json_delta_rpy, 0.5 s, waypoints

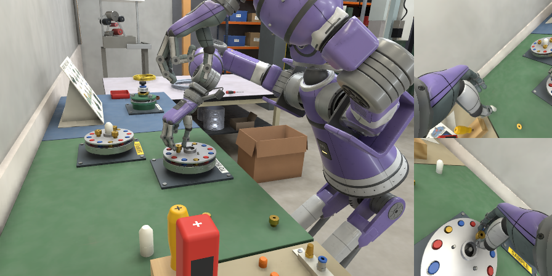R 518 -71 91, 0 0 -100, 97 26 0, 20, tips 15 29 125, 24 64 126, 6 64 125, -10 40 66. L 556 203 342, 0 0 -100, -98 19 0, 44, tips 15 -17 124, 24 -77 126, 6 -76 125, -10 -40 66. Base. Camera 702 799 436, -28 -90 -34, -96 29 2

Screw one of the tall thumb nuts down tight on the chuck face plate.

{"right": {"position": {"x": 0.1, "y": 0.0, "z": -0.6}, "rotation": {"roll": -0.1, "pitch": -0.3, "yaw": -35.9}, "grip": 0.00, "thumb": {"thumb_x": 4.8, "thumb_y": 37.4, "thumb_z": -16.0}, "index": {"index_x": -3.7, "index_y": -19.8, "index_z": -6.8}, "middle": {"middle_x": -0.9, "middle_y": -19.1, "middle_z": -8.6}, "ring": {"ring_x": 0.0, "ring_y": 0.0, "ring_z": -3.0}}, "left": {"position": {"x": -0.3, "y": 0.0, "z": -0.2}, "thumb": {"thumb_x": 0.0, "thumb_y": -0.1, "thumb_z": 0.0}, "middle": {"middle_x": 0.0, "middle_y": 0.2, "middle_z": 0.0}, "ring": {"ring_x": 0.0, "ring_y": 0.0, "ring_z": 0.1}}, "base": {"forward": 0.1, "left": 0.3, "turn_left": 0.0}}
